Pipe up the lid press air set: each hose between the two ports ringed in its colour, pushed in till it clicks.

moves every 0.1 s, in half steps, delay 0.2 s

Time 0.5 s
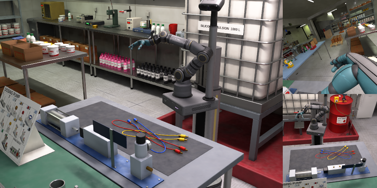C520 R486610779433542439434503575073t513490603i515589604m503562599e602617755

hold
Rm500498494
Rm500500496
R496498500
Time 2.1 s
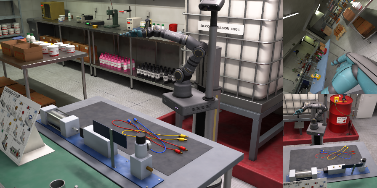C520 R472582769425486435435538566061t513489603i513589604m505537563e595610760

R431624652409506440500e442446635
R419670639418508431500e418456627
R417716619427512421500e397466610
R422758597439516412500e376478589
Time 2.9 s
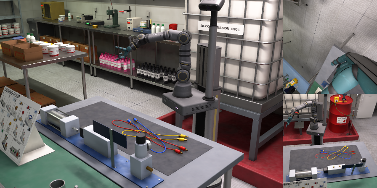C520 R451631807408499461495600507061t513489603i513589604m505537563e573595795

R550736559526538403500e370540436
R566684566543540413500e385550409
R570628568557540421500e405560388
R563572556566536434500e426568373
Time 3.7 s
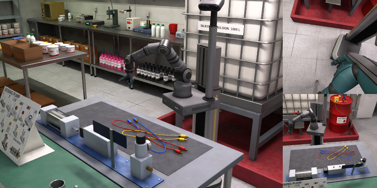C520 R466689826437577513578561517061t513489603i513589604m505537563e537608776

R511456449557512479500e511584392
R512458437551508483500e520578405
R514464431545506485500e525574417
R516470431537504488500e528564432
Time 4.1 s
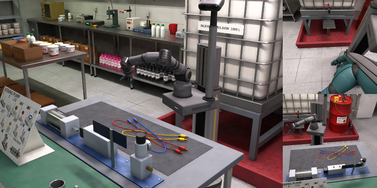C520 R469684822450575543587542527061t513489603i513589604m505537563e535621757

R516476437531504492500e525556445
R513482449524504493500e525544459
R510486463518502497500e518532471
R507492476e511520483
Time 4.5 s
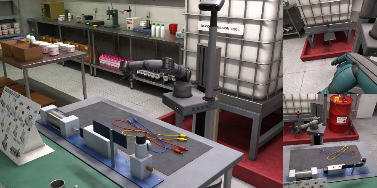C520 R471679812456568559590530532061t513489603i513589604m505537563e540631745

hold
hold
hold
hold
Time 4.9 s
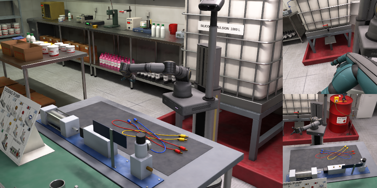C520 R473677808457564563590527534061t513489603i513589604m505537563e542635741

B500501501
B503506503
B506514507
B511524512
B514533517
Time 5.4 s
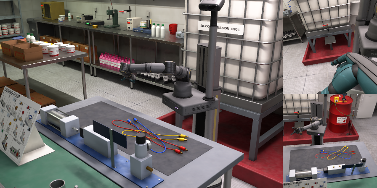C520 R473677806456565563590528534061t513489603i513589604m505537563e543636740

B518542521
B520549525
B523556528
B525560531
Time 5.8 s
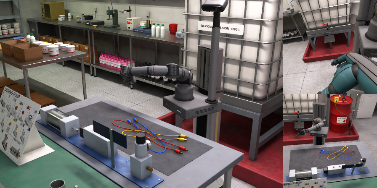C520 R473677785453565561588527539061t513489603i513589604m505537563e546636725

B526564533
B527566534
B527568534
B527567534
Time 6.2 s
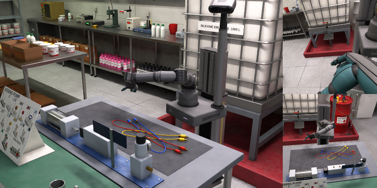C520 R477677747448564556584527546061t513489603i513589604m505537563e555636695

B526565533
B525561531
B523556529
B521550526
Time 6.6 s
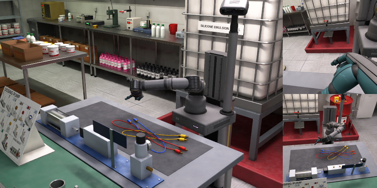C520 R486677708443564551579527554061t513489603i513589604m505537563e568636663

B518543522
B515536518
B512527514
B508517509
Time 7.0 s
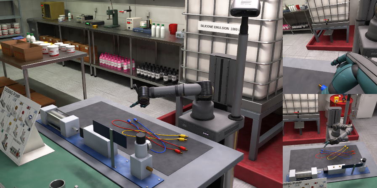C520 R494677679439564547575527560061t513489603i513589604m505537563e580636640

B503507504
hold
hold
hold
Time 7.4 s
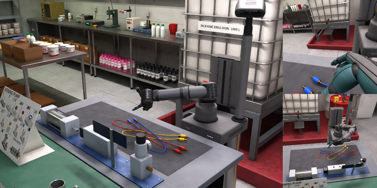C520 R497677671438564546574527561061t513489603i513589604m505537563e585636631

hold
R486520505t500505501i500496501e486518495
R473538508t500510501i500490501e477542489
R465552510t500512501i500488501e467558486
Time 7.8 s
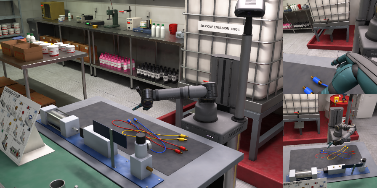C520 R497677671438564545574527561060t513490603i513589604m505537563e585636631

R465550510t500513500i500487500e469560488
R476536507t500512500i500487500
Rt500512500i500487500
Rt500513500i500488500
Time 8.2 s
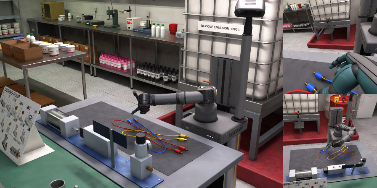C520 R492684672438564546574527561039t513504605i513574605m505537563e581643629

Rt500511500i500490500
Rt500509500i500495500
Rt500502500i500496500
Rt500503500
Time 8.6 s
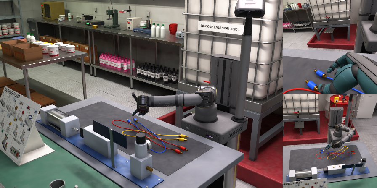C520 R491686673438564545574527561018t513518605i513560605m505537563e579645629

R498500504500500498500t501512497i501486497m500500498
R485508515504500494500t500505499i500496499m500500499e480518501
R470516532507500488500t499499500i499502500e460538504
R451528547511500481500t499495501e431560512
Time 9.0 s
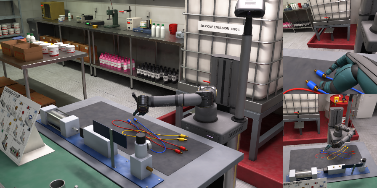C520 R491686673439565545574527561006t513525604i514552604m505537562e579645629

R440536558514500475500e414572523
R436542562514500471500e408576534
R438544562514500471500
R453546551509500479500
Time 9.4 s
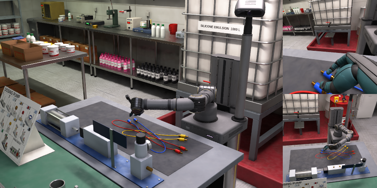C520 R484690680445567550576516563012t513522604i513556605m505537562e570652630

R468544538507500486500
R483538523
R493528512
R498518504
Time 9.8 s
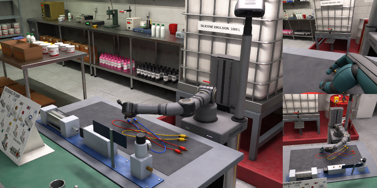C520 R477697687454571553578503563012t512522604i513556605m505537562e558661636

R502510496
R503504488
R505502480
R510502473m501499501
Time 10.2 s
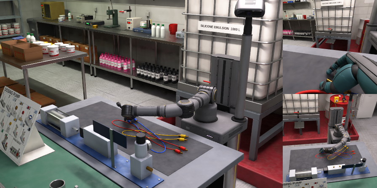C520 R477700688454571554578503563012t512522604i513556605m505537562e557663637

R514500467
R516500461
R518500461
R516500465
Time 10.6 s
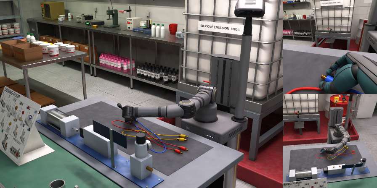C520 R479700684454571554578503563012t513522604i513557605m506536563e558663636

R514500471t500501500i500499500
R509500481t500503500i501498500m499500499
R507500488t500501500i500499500
Rt499502500i500498500
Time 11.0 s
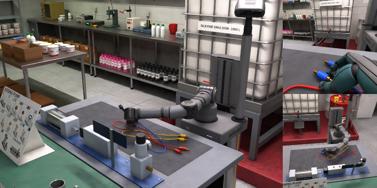C520 R481700679454570554578503563011t513522604i513556605m506536563e561663634

Rt500506499i501494499m500500498
Rt499501500i500499500m500501500
Rt500505499i500496499m500500499
Rt500506498i500494498m500500497
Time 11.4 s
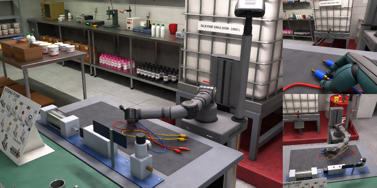C520 R482700677454571554578503563006t513526604i514553605m505536561e562663634

Rm500500497
Rt500504499i500497499m500500497
Rm500500497
Ri501497499
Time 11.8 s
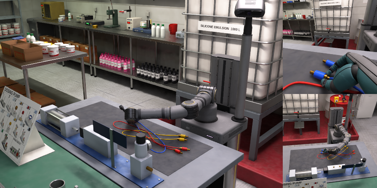C520 R482700677454571554578503563003t513528603i513551604m505536559e562663634

Rt500504499i501496499m500500497
hold
hold
R505482486t501509497i501491497m500501499
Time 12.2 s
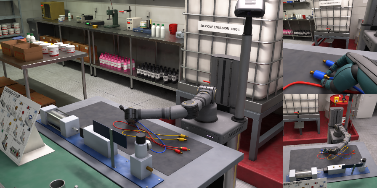C520 R482700677454571554578503563003t513528603i514551604m505537555e562663634

R512464471498496500500t501515495i502486495
R523442449494488500500i502486495m500501499
R532430434488478501500t501515495i502486495
R539432424484468499500
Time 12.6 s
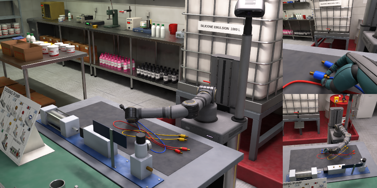C520 R483698675453571553577503564002t513529603i513550604m505537554e563662633

R541444420480460499500t502515494i503485494m500500499
R541460418478456497500
R541472416478454497500
R541480412480454495500
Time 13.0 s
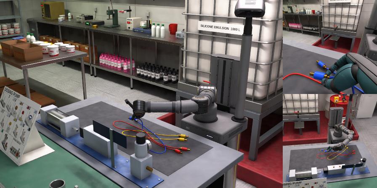C520 R488688663446575538565509575002t513530603i514551604m505538553e574654629

R542486410482454495500
R542490408484452493500
R542494406486452493500
R544496405488450493500
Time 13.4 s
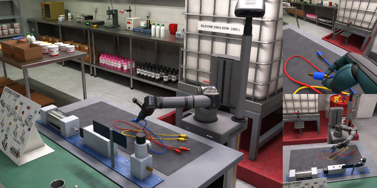C520 R494685649441579516545517588001t512530603i515551604m505538553e588647627

R544496403490450493500e570482508
R544496403494450496500
R544494401496448498500
R544496403500448500500t504514495i501484494
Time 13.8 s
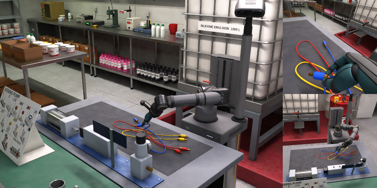C520 R501684633442581495521521595001t512530603i515551604m505538553e600643628

R544496401502448502500
R542496400504450504500
R542496400506450506500
R542496402505450510500
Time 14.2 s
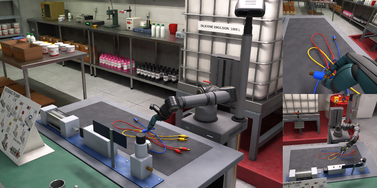C520 R508684617446581480494521598001t513530603i513551605m505538552e609642629

R542496404507450512500
R542496406507452516500
R540496406507452518500
R540498408505452520500
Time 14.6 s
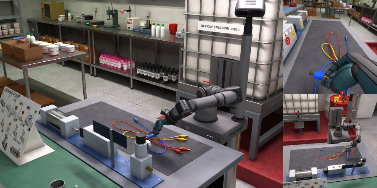C520 R515683601448580468468516593002t513530603i513551604m505537552e617642631

R536500408505454520500
R532504408505454522500
R522508403503456522500
R504520402501462520500
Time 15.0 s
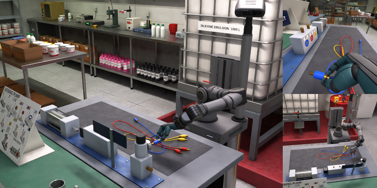C520 R521683586449575458444508582002t513530603i513551604m505537552e623645633

R484530405499472514500
R469534422500482508500
R465532444500490504500
R474522468
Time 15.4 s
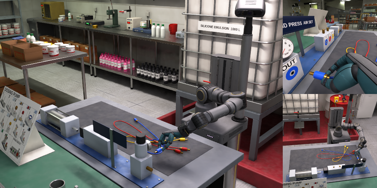C520 R522686571451571449429501570002t513530603i513550604m505537552e623650632

hold
R492504496
hold
hold
